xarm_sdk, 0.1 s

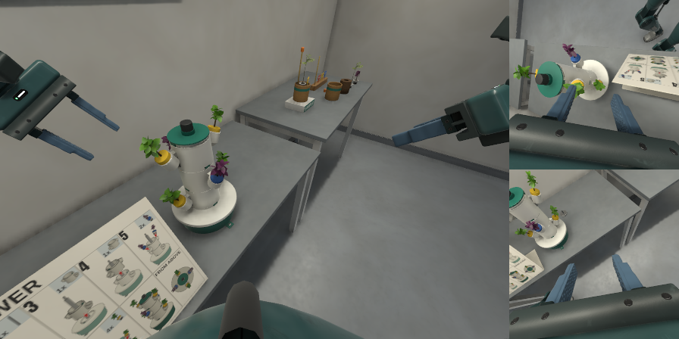R 403 -294 444, 59 32 -74, 47 -88 -1, 58. L 439 268 426, 19 -49 -85, -67 57 -47, 58. Base. Camera 113 -4 625, 75 -4 -66, -5 -100 0
right.set_servo_cartesian([402.7, -294.4, 443.8, -179.3, -42.2, 27.5])
right.set_gripper_position(449)
left.set_servo_cartesian([439.3, 268.1, 426.2, -150.9, -12.8, -137.6])
left.set_gripper_position(446)
base.move(0.0, 0.0, 0.0)

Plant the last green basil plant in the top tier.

right.set_servo_cartesian([402.9, -294.1, 443.7, -179.3, -42.2, 27.5])
left.set_servo_cartesian([433.2, 270.5, 428.6, -151.6, -18.0, -129.5])
